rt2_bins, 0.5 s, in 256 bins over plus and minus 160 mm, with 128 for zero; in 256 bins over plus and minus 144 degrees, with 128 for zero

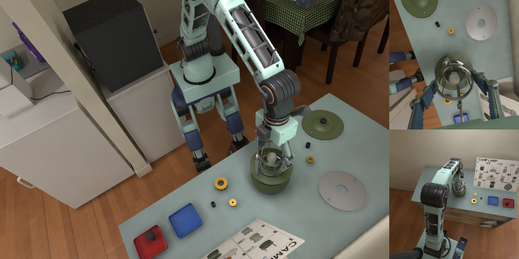R 541 54 1030, 1 -1 -100, 98 17 1, 96. Base. Camera 878 -192 1706, -63 7 -77, 34 92 -20

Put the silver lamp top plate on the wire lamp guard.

0 128 128 134 128 128 128 55 128 128 128
